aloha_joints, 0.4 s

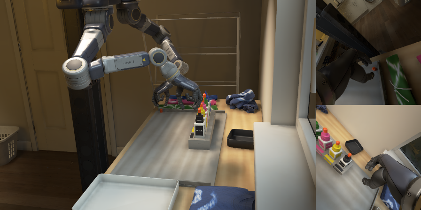R joints 85 59 -95 107 54 -58 8, 460 -300 227, 0 0 -100, 97 26 0, 30, tips 15 24 124, 23 69 125, 7 70 125, -10 40 66, -21 39 60. L joints 60 59 -128 91 87 -77 -125, 233 211 59, 0 0 -100, 96 27 1, 28, tips 15 -26 125, 23 -68 125, 6 -69 125, -10 -40 66, -22 -39 60. Torso joints 735. Base. Camera 652 -1601 674, -22 92 -32, 97 22 -5
[1.055, 1.026, -2.233, 1.591, 1.510, -1.344, -2.182, 0.29, 0.015, -0.026, 0.125, 0.023, -0.068, 0.125, 0.006, -0.069, 0.125, -0.010, -0.040, 0.066, -0.022, -0.039, 0.060, 1.492, 1.021, -1.658, 1.860, 0.944, -1.005, 0.132, 0.31, 0.015, 0.024, 0.124, 0.023, 0.069, 0.125, 0.007, 0.070, 0.125, -0.010, 0.040, 0.066, -0.021, 0.039, 0.060, 0.735, 0.000, 0.000, 0.000]

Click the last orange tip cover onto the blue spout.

[1.045, 1.010, -2.244, 1.577, 1.499, -1.336, -2.188, 0.29, 0.015, -0.025, 0.125, 0.024, -0.068, 0.126, 0.006, -0.069, 0.125, -0.010, -0.040, 0.066, -0.021, -0.040, 0.059, 1.491, 1.020, -1.659, 1.859, 0.943, -1.005, 0.132, 0.31, 0.014, 0.024, 0.124, 0.023, 0.068, 0.125, 0.006, 0.069, 0.125, -0.010, 0.040, 0.066, -0.021, 0.039, 0.060, 0.736, 0.000, 0.000, 0.000]
